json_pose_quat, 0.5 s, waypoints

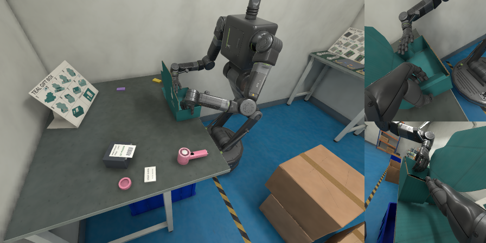R 385 -146 821, 2 46 -89, 41 81 42, 29, tips 55 105 73, 27 143 97, 5 154 102, -15 151 89, -50 122 83. L 381 117 855, -16 0 -99, -2 100 0, 40, tips 15 -19 124, 21 -71 125, 4 -77 126, -12 -74 121, -27 -74 110. Base. Camera 735 919 1569, -25 -69 -68, -94 33 2
{"right": {"position": [0.385, -0.146, 0.821], "rotation": [0.040, -0.208, -0.950, -0.231], "gripper": 0.029, "thumb": [0.055, 0.105, 0.073], "index": [0.027, 0.143, 0.097], "middle": [0.005, 0.154, 0.102], "ring": [-0.015, 0.151, 0.089], "little": [-0.050, 0.122, 0.083]}, "left": {"position": [0.381, 0.117, 0.855], "rotation": [0.078, 0.010, -0.997, 0.001], "gripper": 0.040, "thumb": [0.015, -0.019, 0.124], "index": [0.021, -0.071, 0.125], "middle": [0.004, -0.077, 0.126], "ring": [-0.012, -0.074, 0.121], "little": [-0.027, -0.074, 0.110]}, "base": [0.000, 0.000, 0.000]}

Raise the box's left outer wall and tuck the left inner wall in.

{"right": {"position": [0.384, -0.146, 0.816], "rotation": [0.050, -0.212, -0.951, -0.220], "gripper": 0.031, "thumb": [0.057, 0.103, 0.074], "index": [0.026, 0.143, 0.097], "middle": [0.005, 0.153, 0.102], "ring": [-0.018, 0.145, 0.097]}, "left": {"position": [0.381, 0.122, 0.835], "rotation": [0.080, 0.010, -0.997, 0.001], "gripper": 0.017, "thumb": [0.015, -0.030, 0.123], "index": [0.021, -0.066, 0.125], "middle": [0.004, -0.073, 0.125], "ring": [-0.012, -0.072, 0.121], "little": [-0.027, -0.070, 0.109]}}
